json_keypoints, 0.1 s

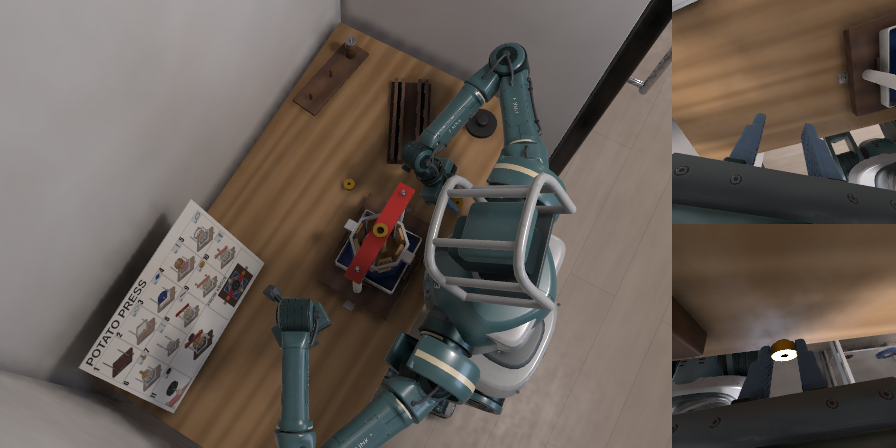R 179 -234 39, -57 -7 -82, 14 -99 -1, 27. L 311 272 212, -1 0 -100, -51 -86 0, 43. Base. Camera 97 436 1607, 19 -28 -94, -87 -50 -3
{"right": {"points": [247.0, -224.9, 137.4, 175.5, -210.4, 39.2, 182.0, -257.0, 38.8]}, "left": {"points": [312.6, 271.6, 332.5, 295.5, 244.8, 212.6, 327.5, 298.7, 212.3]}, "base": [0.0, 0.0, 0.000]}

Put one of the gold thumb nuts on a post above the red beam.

{"right": {"points": [246.4, -225.4, 188.2, 175.2, -214.0, 90.2, 180.9, -254.7, 89.9]}, "left": {"points": [312.6, 271.4, 332.5, 295.5, 244.6, 212.7, 327.6, 298.5, 212.4]}, "base": [-0.1, 0.0, 0.000]}
